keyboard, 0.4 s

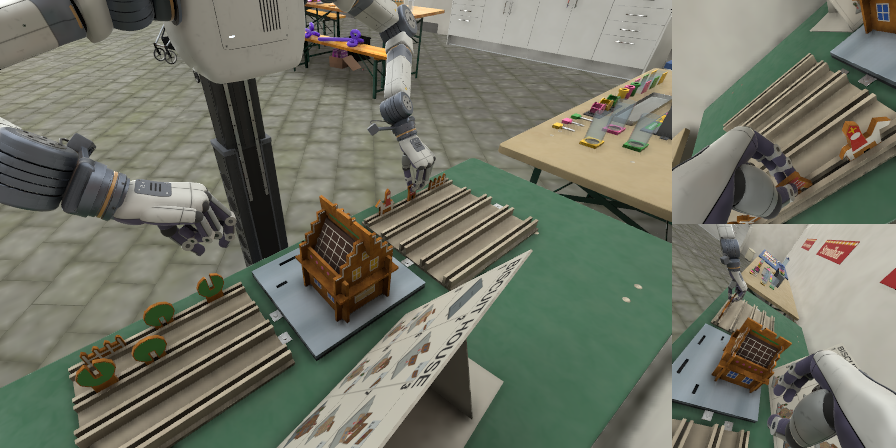R -203 344 393, 21 97 8, 91 -23 35, 22, tips 15 28 125, 23 65 126, 6 65 125, -10 41 66, -21 39 59. L 203 559 861, 0 100 0, -59 0 80, 2, tips 15 -37 124, 23 -55 125, 7 -54 125, -10 -40 63, -21 -39 57. Base. Camera 618, -2 63 78, 100 4 0

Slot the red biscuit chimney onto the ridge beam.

L> a14 r53 s27 x2 index 0 1 -1 ring 0 0 -3 little 1 -1 -3
